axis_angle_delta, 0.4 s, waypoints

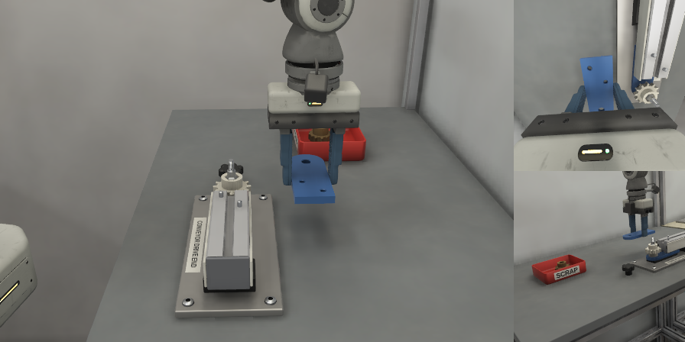R 571 239 90, 0 0 -100, -98 -22 0, 50. Camera 627 -390 397, -18 88 -43, 98 20 -1

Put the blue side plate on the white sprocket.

position: -7.1 -2.1 3.8; rotation: -0.42 0.90 0.15 0.1; gripper: 4.0
